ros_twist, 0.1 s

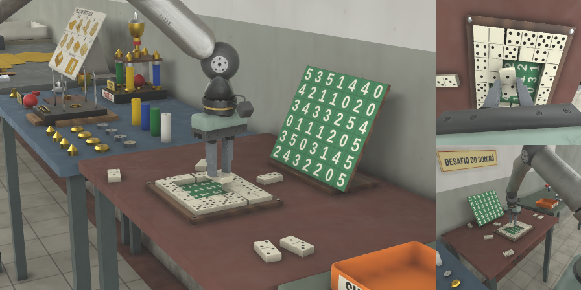R 595 -181 60, -1 0 -100, -98 -19 1, 27. Base. Camera -4 -1276 475, 46 84 -28, 88 -48 0

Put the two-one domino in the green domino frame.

twist: {linear: {x: 0.075, y: 0.129, z: -0.031}, angular: {x: -0.03, y: -0.03, z: -0.50}}
gripper: {position: 0.000}
cmd_vel: {linear: {x: 0.000, y: 0.000}, angular: {z: 0.00}}
